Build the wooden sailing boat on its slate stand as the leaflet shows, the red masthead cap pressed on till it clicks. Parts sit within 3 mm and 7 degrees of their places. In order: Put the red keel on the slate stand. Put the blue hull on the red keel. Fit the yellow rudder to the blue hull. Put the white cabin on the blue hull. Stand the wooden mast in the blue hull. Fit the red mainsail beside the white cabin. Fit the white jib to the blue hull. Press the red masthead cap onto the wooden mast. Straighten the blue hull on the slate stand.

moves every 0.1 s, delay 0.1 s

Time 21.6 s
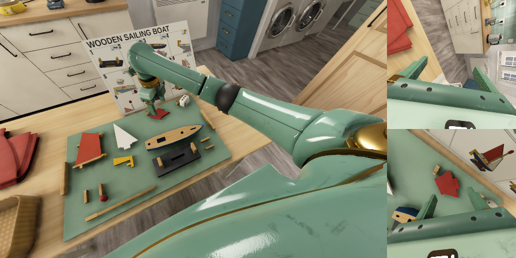C558 R457615345500600502525498597073e524576319 L348522307466565568520434573110e381553245

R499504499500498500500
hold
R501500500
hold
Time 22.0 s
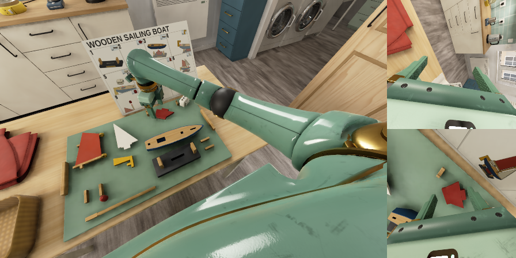C558 R455618344500600500520500598073e521578317 L348523307466565568520434572110e381553245

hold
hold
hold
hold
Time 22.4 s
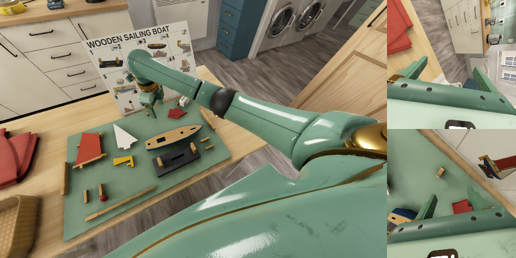C558 R455619344500600500520500598073e521578317 L348523307466565568520434572110e381553245

R502494500497508501471
R505489500494517502500
R511487501490526502500
R516488503488533501500
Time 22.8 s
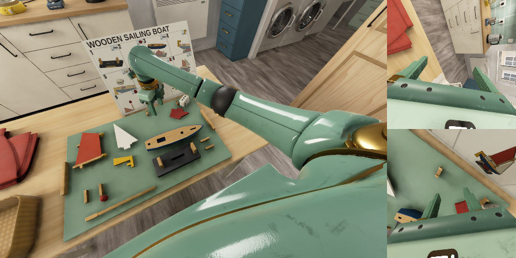C558 R456616344499600496532504595044e523577318 L348523307466565568520434572110e381553245

R520490504486535499500
R521493504485534497500
R522496505485534496500
R522498505485534495500
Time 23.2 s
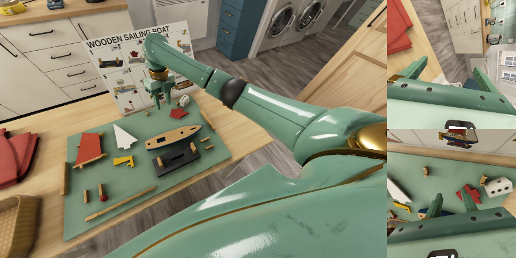C558 R464612346494597478573519565044e530573323 L348523307466565568520434572110e381553245

R522500505484534493500
R522501505483533491500
R521504504483532490500e511497504
R519507504483531489500e509499502
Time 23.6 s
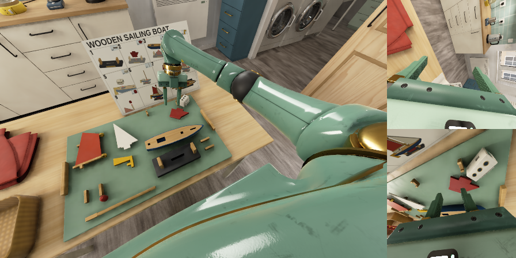C558 R473612348488591461597520517044e538570327 L348523307466565568520434572110e381553245

R514509502485525490500e504499501
R509509502489519492500e500499500
R504506500493512494500e498500499
R502503499496506497500
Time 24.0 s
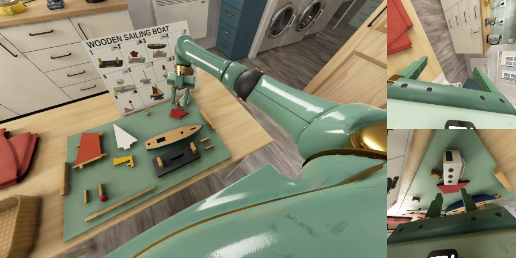C558 R479616350483583447597504476044e540570327 L348523307466565568520434573110e381553245

R501501499499502499500
hold
hold
R500499500500500500500
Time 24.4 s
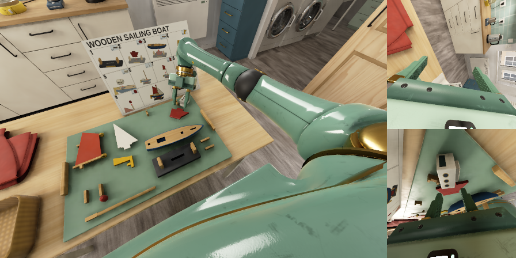C558 R480617349483582445596500471044e540570327 L348522307466565568520434573110e381553245

hold
hold
R500500499
hold
R500502499
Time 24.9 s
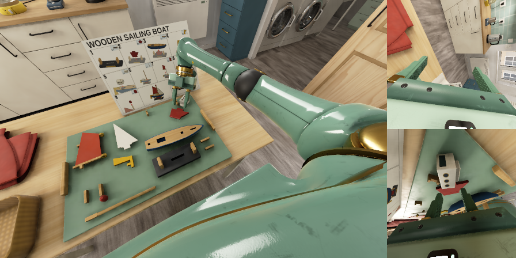C558 R480617350483582445596500470044e539570327 L348522307466565568520434572110e381553245

R500507499
R500511499
R501512500
R500511499
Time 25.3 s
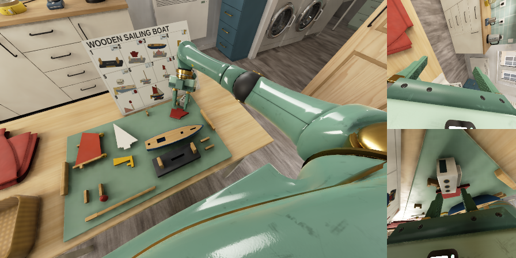C558 R480621349483582445596500471044e539571326 L348522307466565568520434573110e381553245

R500508499
R500504500
hold
hold
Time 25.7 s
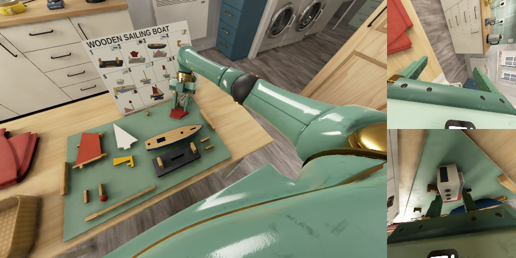C558 R480624349483582445596500471044e538572326 L348522307466565568520434572110e381553245

hold
R500500500500500500460
R500500499500500500460
R500500499500500500460
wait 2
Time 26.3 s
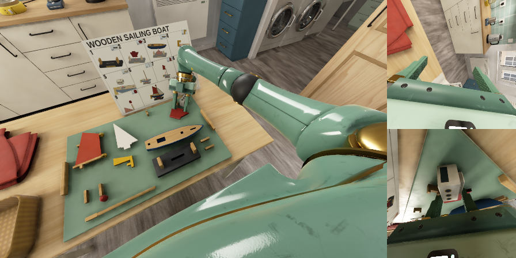C558 R479624349483582445596500471044e537572326 L348522307466565568520434572110e381553245

R501500500500500500490
R501497500500500500490
R501492500500500500490
R500485499
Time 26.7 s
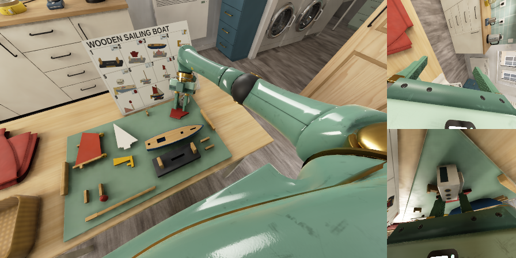C558 R480623349483582445596500471030e537572326 L348523307466565568520434573110e381553245

R500480499
R500483499
R500491500
hold
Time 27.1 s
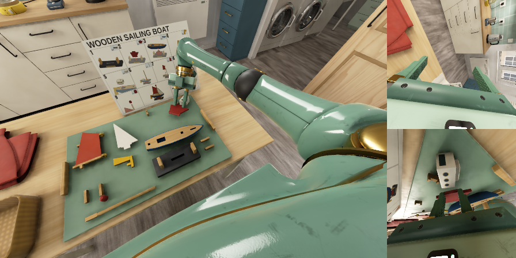C558 R480617349483582445596500470030e539570327 L348522307466565568520434572110e381553245

hold
hold
R499490498505503500500
R496481497510506501500
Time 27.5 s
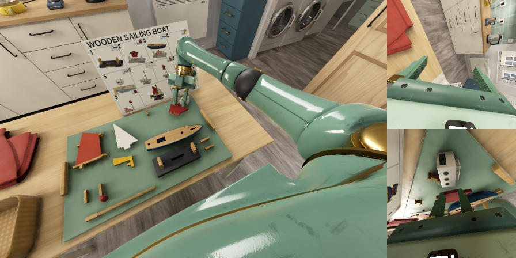C558 R479616349483582446595500470030e539569327 L348522307466565568520434573110e381553245

R493482501516509503500
R489488508522510505500
R485491515526509506500
R484492519527507508500e511514494
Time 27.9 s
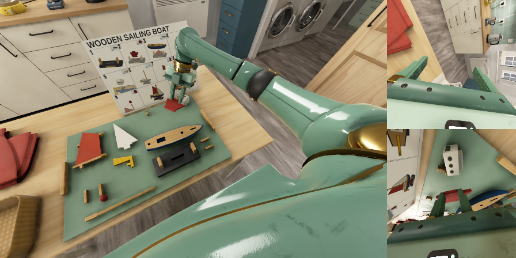C558 R475609352473592473590515460030e550571328 L348522307466565568520434572110e381553245

R484493521528505509500
R484493523529502510500
R483493524529499510500
R482492523530497510500
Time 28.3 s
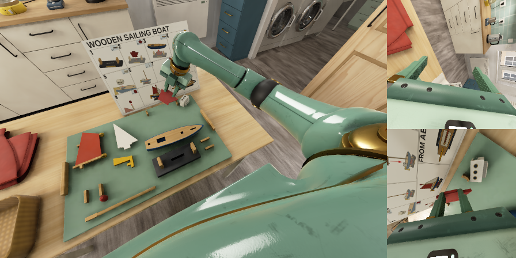C558 R469607360461592508585539464030e554577325 L348522307466565568520434572110e381553245

R480487521530495510500
R480482518530493510500
R480478515531491510500
R480475511530490510500
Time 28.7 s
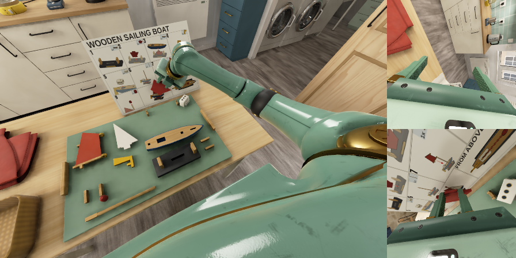C558 R460600370445570544578563497030e555583322 L348522307466565568520434573110e381553245

R479473506530488510500
R478471501530486509500
R479471494530484509500
R479471489529483509500e508501499
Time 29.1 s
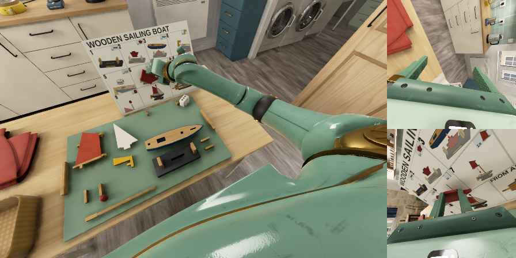C558 R450588371427538557565566539030e557587319 L348522307466565568520434573110e381553245

R480473483529482508500e508498501
R482475478528481507500
R484478473527480506500
R485480469527479506500
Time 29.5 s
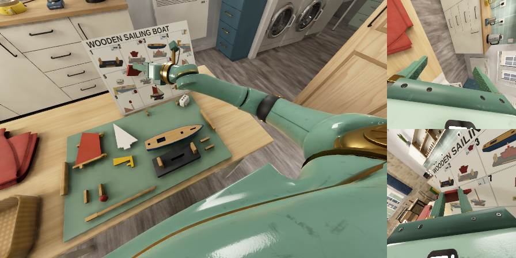C558 R442576363410507544542547578030e560586319 L348522307466565568520434573110e381553245

R488484465526478506500
R491489462525478505500
R495493460524477504500
R498496458524476503500
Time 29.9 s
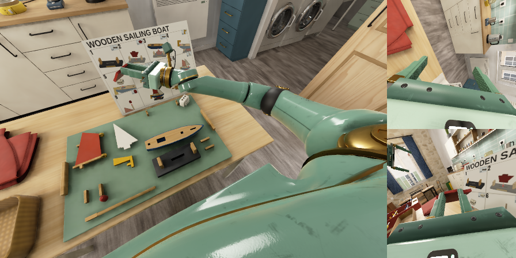C558 R438570347402488513511515598030e562581322 L348522307466565568520434572110e381553245

R501501458523476502500
R504505458522476501500
R508508458521475501500
R511511460520475500500
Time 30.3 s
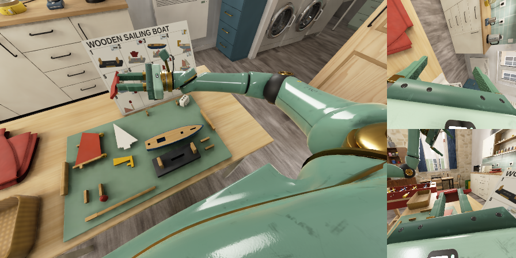C558 R439570329405486473476482595030e562572327 L348522307466565568520434572110e381553245

R514515462519474499500
R516517464519474498500
R519519467518475497500
R522521470517475496500
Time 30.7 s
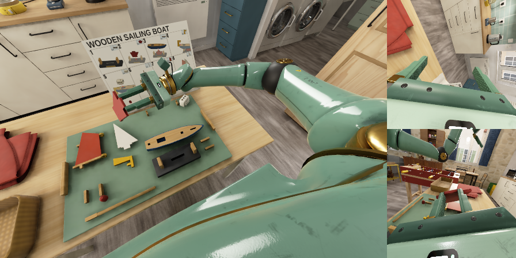C558 R445577312422500438443459572030e559564330 L348522307466565568520434573110e381553245

R525522473516474494500
R526522477516474493500
R527522481515474493500
R528522484514474491500
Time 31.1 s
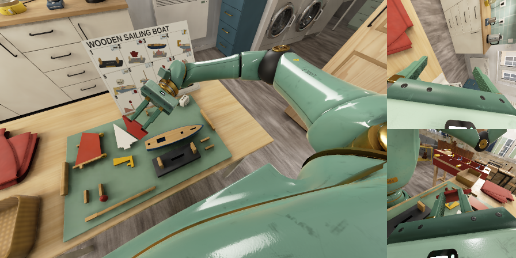C558 R456587301451522416419452535030e553557332 L348522307466565568520434573110e381553245

R528520487514475490500
R529519490513476488500
R528517493513477487500
R527515495512477485500
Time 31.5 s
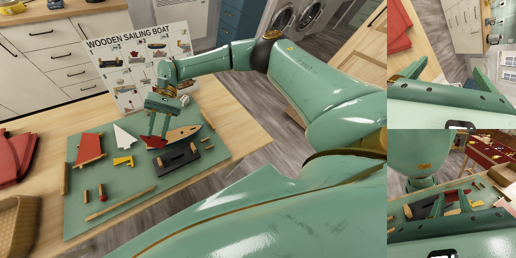C558 R469595296488544411407463495030e545549333 L348522307466565568520434573110e381553245

R525513495512478483500
R521512494512480482500
R515513491510485484500
R508513488508489487500
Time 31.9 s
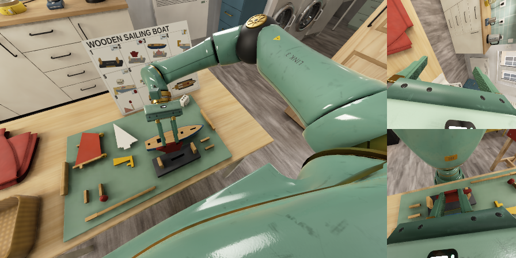C558 R479601293526556422408490462030e533542331 L348522307466565568520434573110e381553245

R503511491504494493500
R501508495
R500504498
hold
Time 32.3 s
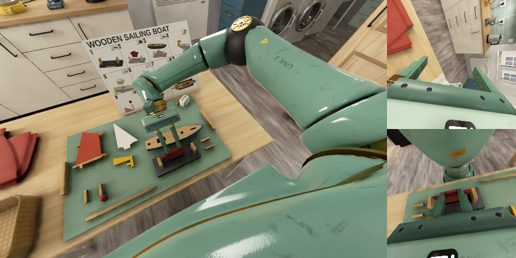C558 R481606290537557427411500455030e526541329 L348522307466565568520434573110e381553245

hold
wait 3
R501499500
hold
hold
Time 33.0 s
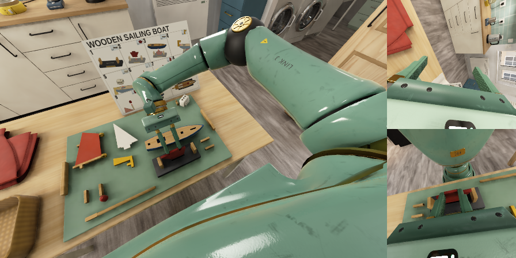C558 R481606290537557427411500455030e526542329 L348522307466565568520434572110e381553245

hold
R500502499
R500505499
R501506499501499499500
R501504499
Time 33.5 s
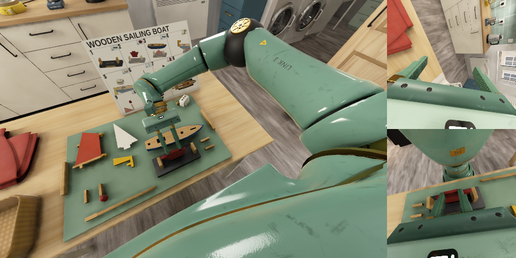C558 R481607290537557427411500455030e526542329 L348522307466565568520434573110e381553245

R500503499500500500500
R500504500
R501507500
R501509500
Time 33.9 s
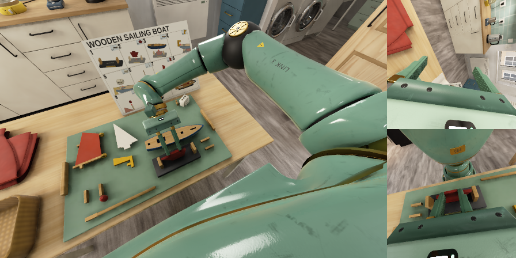C558 R481609290537557427411500455030e525543328 L348522307466565568520434572110e381553245

R501507500
hold
R500500500
hold
hold
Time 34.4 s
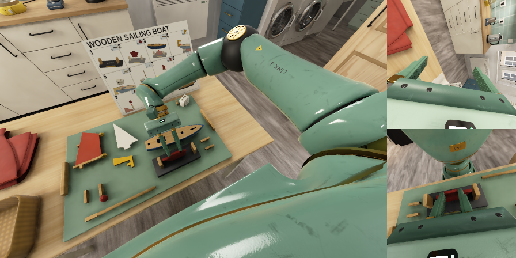C558 R481611290537557427411500455030e524545328 L348522307466565568520434572110e381553245

R500500499501500500510
hold
hold
hold
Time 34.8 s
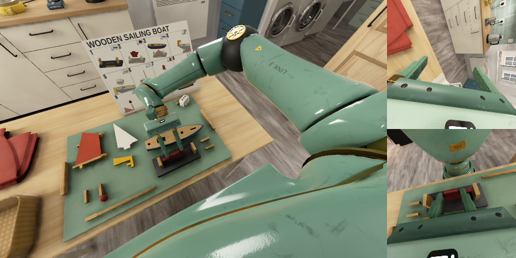C558 R481612290537558427411501455040e524545328 L348522307466565568520434573110e381553245

R500497502
R498493506
R496491509503502499500
R495490510509506495500
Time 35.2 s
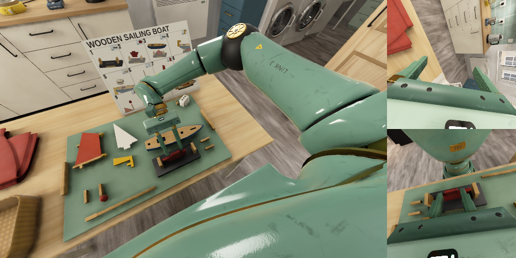C558 R480610292537558428411501455040e524544328 L348522307466565568520434573110e381553245

R496492510516512492538
R497494510521517490500
R498497509524521489500
R498499509525522489500e507475500
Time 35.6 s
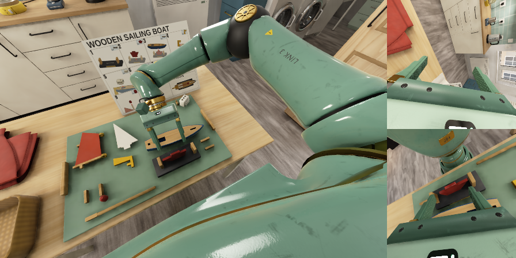C558 R478607296532571437405521476078e526537329 L348522307466565568520434572110e381553245

R498500511524524491500e507475499
R498500511523525493500
R499501511523526494500
R499502512522527495500
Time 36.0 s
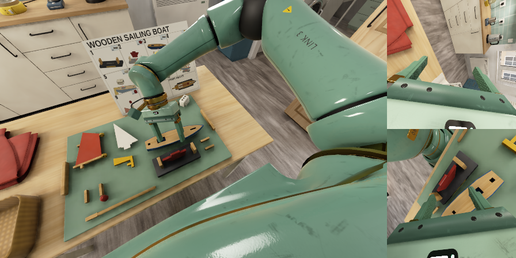C558 R477608300523585453407533515078e529527329 L348523308466565568520434572110e381553245

R499503512521528497500
R499503511520529499500
R499504510519529500500
R499505510518530502500
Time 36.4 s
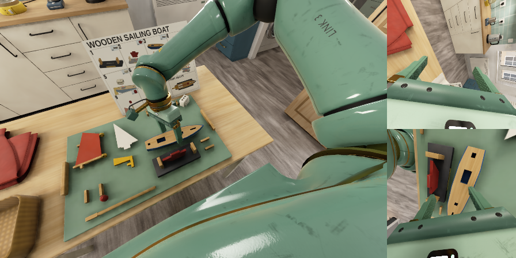C558 R477609306511597478428523565078e532519328 L348523308466565568520434572110e381553245

R499505508516527503500
R499505505513522504500
R499504502509516503500
R500501501505509502500
